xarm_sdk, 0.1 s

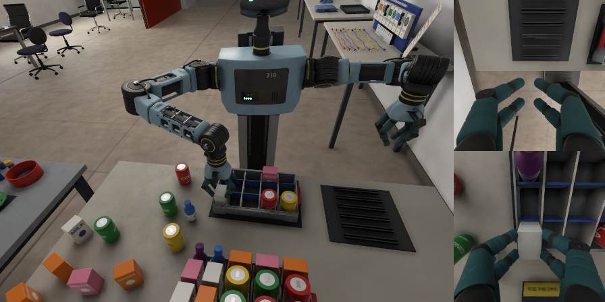R 443 -136 92, 2 0 -100, 7 100 0, 30, tips 19 -22 131, 19 24 131, -19 24 131, -19 -23 131. L 332 402 230, 0 0 -100, -10 -100 0, 14, tips 18 15 131, 19 -15 131, -19 -16 131, -19 15 131. Base. Camera 937 -33 703, -75 -11 -66, -9 99 -6
right.set_servo_cartesian([443.4, -136.0, 92.4, 179.9, 1.1, 176.1])
right.set_gripper_position(231)
right.move_thumb(18.7, -22.2, 130.5)
right.move_index(18.6, 24.3, 131.0)
right.move_middle(-18.6, 23.5, 130.7)
right.move_ring(-18.6, -23.1, 130.6)
left.set_servo_cartesian([331.9, 402.3, 229.8, 180.0, 0.1, -5.6])
left.set_gripper_position(106)
left.move_thumb(18.2, 14.7, 131.4)
left.move_index(18.6, -15.3, 130.8)
left.move_middle(-18.6, -15.6, 131.2)
left.move_ring(-18.6, 15.2, 130.6)
base.move(0.0, 0.0, 0.0)

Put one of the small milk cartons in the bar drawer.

right.set_servo_cartesian([443.9, -136.1, 91.9, 179.9, 1.1, 176.1])
right.set_gripper_position(124)
right.move_thumb(18.7, -15.7, 129.0)
right.move_index(18.6, 15.3, 128.0)
right.move_middle(-18.6, 14.5, 127.7)
right.move_ring(-18.6, -13.6, 127.6)
left.move_index(18.6, -15.1, 130.7)
left.move_middle(-18.6, -15.3, 131.2)
left.move_ring(-18.6, 15.1, 130.6)
base.move(-0.1, -0.1, 0.0)
